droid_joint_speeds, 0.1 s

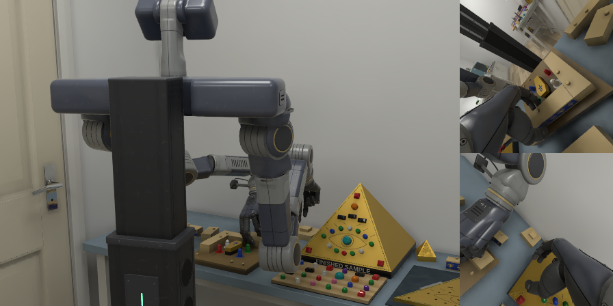R joints 30 11 -24 121 7 -93 -2, 441 -228 931, 0 0 -100, 100 0 0, 44, tips 15 17 125, 24 76 125, 7 76 126, -10 40 66, -21 39 60. L joints -23 64 -44 22 66 -109 -158, 439 -84 845, -6 -24 -97, 97 -23 -1, 42, tips 15 -18 125, 24 -75 126, 7 -76 126, -10 -40 61, -22 -41 54. Torso joints 608. Base. Camera -1164 -520 1423, 94 30 -18, 30 -95 -2

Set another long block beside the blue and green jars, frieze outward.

[0.01, 0.02, 0.01, 0.03, 0.02, -0.05, 0.00, 0.54, 0.000, 0.000, 0.000, 0.000, 0.000, 0.000, 0.000, 0.000, 0.000, 0.000, 0.000, 0.000, 0.000, 0.000, 0.000, 0.01, 0.00, 0.00, 0.02, 0.00, -0.01, 0.01, 0.56, 0.000, 0.000, 0.000, 0.000, 0.000, 0.000, 0.000, 0.000, 0.000, 0.000, 0.000, 0.000, 0.000, 0.000, 0.000, 0.000, 0.000, 0.000, 0.00]
